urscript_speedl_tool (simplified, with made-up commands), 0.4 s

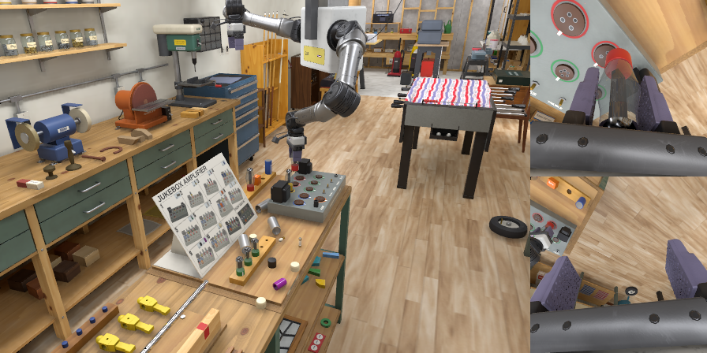R -143 180 1942, 0 100 0, -36 0 93, 94. L 121 634 1643, -1 100 0, -25 0 97, 41. Base. Camera 808, -1 41 91, 100 2 0

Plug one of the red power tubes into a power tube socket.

right: speedl(in_tool([0.000, 0.000, 0.000, 0.00, 0.00, 0.00]), a=5)
right: rq_move(0)
left: speedl(in_tool([-0.027, -0.028, 0.031, 0.00, 0.00, -0.15]), a=5)
left: rq_move(170)
set_base([0.000, 0.000, 0.000])
